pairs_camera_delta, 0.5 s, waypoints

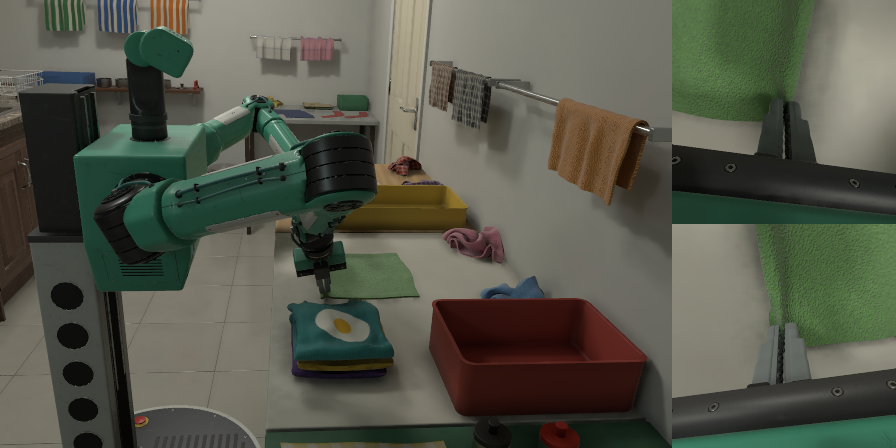R -27 146 1300, 9 72 69, 98 -17 4, 4. L -47 67 1506, 17 99 -2, -98 17 -4, 4. Base. Camera 610, 3 -94 -34

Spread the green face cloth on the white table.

R: position x=-2 y=-1 z=-2 rotation rx=-0.2 ry=-0.2 rz=+0.5 grip=+32 | L: position x=-1 y=-1 z=+1 rotation rx=+0.0 ry=+0.0 rz=+0.1 grip=+32 | base forward=+0 left=+0 turn_left=+0.0
